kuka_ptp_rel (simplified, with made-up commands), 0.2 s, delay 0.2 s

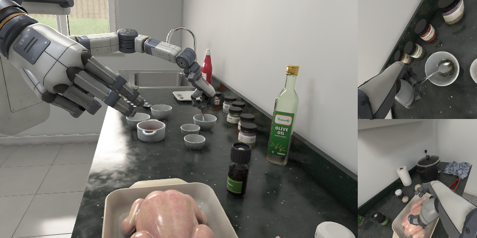R joints 109 73 -87 100 73 -58 92, 557 -290 285, 50 56 -66, 74 -68 -1, 59, tips 14 10 124, 24 83 126, 7 83 125, -10 40 66, -21 39 59. L joints 101 52 -113 70 -108 66 -139, 545 398 53, -23 17 -96, -91 -38 16, 0, tips 18 -38 106, 19 -56 107, 6 -44 67, -10 -42 59, -22 -41 54. Torso joints 569. Camera 731 -617 388, -25 91 -35, 96 27 3

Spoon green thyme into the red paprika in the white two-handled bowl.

R: GRIP(58.2)
L: PTP_REL {A1 -0.46, A2 2.32, A3 1.45, A4 -0.16, A5 2.86, A6 -2.13, A7 -2.41}
